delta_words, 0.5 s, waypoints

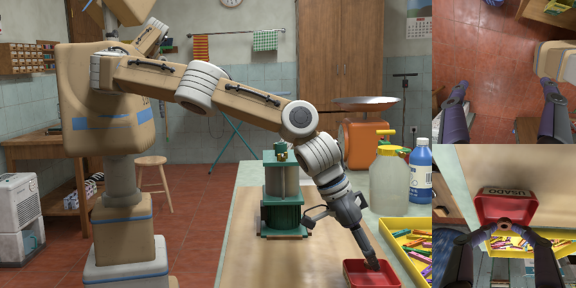R 283 395 784, 43 90 -4, 8 0 100, 23, tips 0 -20 146, 0 20 146. L -270 238 2061, 0 100 0, 15 0 -99, 126, tips 0 75 146, 0 -74 147. Base. Camera 470, -1 19 98, 100 5 0

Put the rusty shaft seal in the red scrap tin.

R left 4 down 21 away 2 cw 1 close 15t500504499i500494498 L right 0 tipaway 0 B500500500
